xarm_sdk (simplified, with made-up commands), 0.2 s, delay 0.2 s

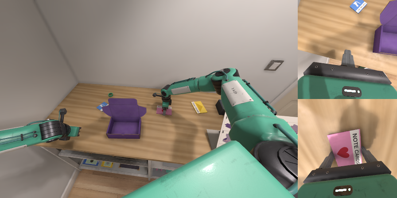R 644 -391 12, 0 0 -100, 86 -51 0, 88. L 605 223 152, 49 -9 -86, -41 -90 -14, 0. Base. Head -23 45. Camera 132 -32 749, 65 -28 -71, -39 -92 0
right.set_servo_cartesian([644.0, -390.5, 12.4, -179.9, 0.1, 59.4])
right.set_gripper_position(678)
left.set_servo_cartesian([605.2, 223.2, 151.7, -171.1, -28.9, -28.8])
left.set_gripper_position(0)
base.move(0.0, 0.0, 0.0)
head.move(-22.9, 44.7)

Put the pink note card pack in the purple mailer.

right.set_servo_cartesian([635.1, -382.0, 49.4, -179.8, 0.1, 59.4])
right.set_gripper_position(641)
left.set_servo_cartesian([605.2, 223.2, 151.8, -171.1, -28.9, -28.8])
head.move(-22.8, 44.7)
